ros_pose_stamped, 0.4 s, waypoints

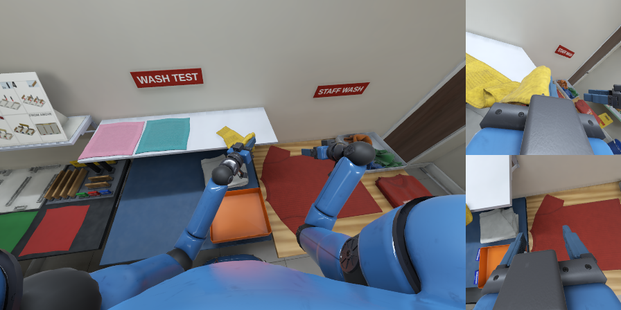R 509 -412 1226, 68 5 -74, 7 -100 0, 76. L 567 -141 1261, 78 -63 -6, -57 -74 35, 8. Base. Head -6 52. Camera 105 -8 1761, 61 -7 -79, -11 -99 0
right_pose: {position: {x: 0.5089, y: -0.4121, z: 1.2261}, orientation: {x: -0.931, y: -0.033, z: -0.363, w: 0.011}}
right_gripper: {position: 0.0763}
left_pose: {position: {x: 0.5670, y: -0.1405, z: 1.2611}, orientation: {x: 0.717, y: -0.118, z: 0.598, w: 0.339}}
left_gripper: {position: 0.0080}
base: {forward: 0.0000, left: 0.0000, turn_left: 0.000}
head: {pan: -0.106, tilt: 0.906}

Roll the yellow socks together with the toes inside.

right_pose: {position: {x: 0.5094, y: -0.4122, z: 1.2266}, orientation: {x: -0.932, y: -0.031, z: -0.362, w: 0.011}}
left_pose: {position: {x: 0.5679, y: -0.1418, z: 1.2613}, orientation: {x: 0.717, y: -0.119, z: 0.598, w: 0.339}}
left_gripper: {position: 0.0001}
base: {forward: -0.0074, left: 0.0000, turn_left: 0.000}
head: {pan: -0.105, tilt: 0.908}
